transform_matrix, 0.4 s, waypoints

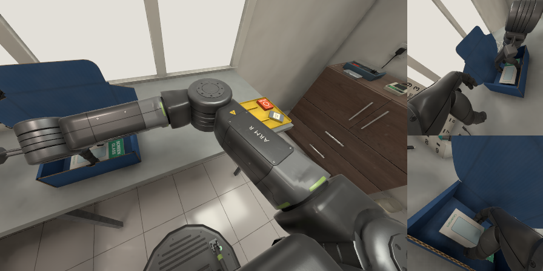R 518 158 29, -1 0 -100, 100 1 -1, 65, tips 15 5 125, 24 85 126, 6 85 125, -10 42 56, -22 42 51. L 504 363 165, 19 -18 -97, -69 67 -26, 65, tips 15 -7 124, 24 -87 125, 7 -87 125, -10 -41 67, -21 -39 60. Base. Head -24 40. Camera 185 -32 446, 53 -31 -79, -40 -91 10
right matrix: -0.007 1.000 -0.006 0.518 1.000 0.007 0.000 0.158 0.000 -0.006 -1.000 0.029; gripper: 0.065; thumb: 0.015 0.005 0.125; index: 0.024 0.085 0.126; middle: 0.006 0.085 0.125; ring: -0.010 0.042 0.056; little: -0.022 0.042 0.051
left matrix: -0.695 -0.695 0.186 0.504 -0.719 0.671 -0.181 0.363 0.001 -0.260 -0.966 0.165; gripper: 0.065; thumb: 0.015 -0.007 0.124; index: 0.024 -0.087 0.125; middle: 0.007 -0.087 0.125; ring: -0.010 -0.041 0.067; little: -0.021 -0.039 0.060
base: 0.000 0.000 0.000
head: -0.420 0.699

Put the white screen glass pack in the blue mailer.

right matrix: -0.008 1.000 -0.005 0.517 1.000 0.008 0.001 0.159 0.001 -0.005 -1.000 0.017; gripper: 0.051; thumb: 0.015 0.017 0.125; index: 0.023 0.080 0.126; middle: 0.006 0.078 0.124; little: -0.021 0.041 0.052
left matrix: -0.690 -0.700 0.182 0.504 -0.723 0.667 -0.177 0.364 0.003 -0.254 -0.967 0.164; thumb: 0.015 -0.006 0.124; index: 0.023 -0.087 0.125; middle: 0.006 -0.087 0.125; ring: -0.010 -0.041 0.066; little: -0.020 -0.039 0.059
